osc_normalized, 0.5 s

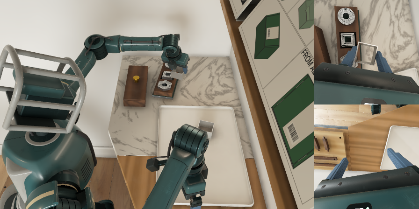R 370 -300 247, 0 0 -100, 0 100 0, 110. L 602 427 120, 33 35 -87, 74 -67 1, 53. Base. Camera 162 -763 986, 21 73 -65, 96 -27 0

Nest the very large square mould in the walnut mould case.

[0.000, 0.000, 0.000, 0.000, 0.000, 0.000, -1.00, -0.145, 0.378, -0.066, 0.004, -0.002, 0.331, 0.19, 0.000, 0.000, 0.000]
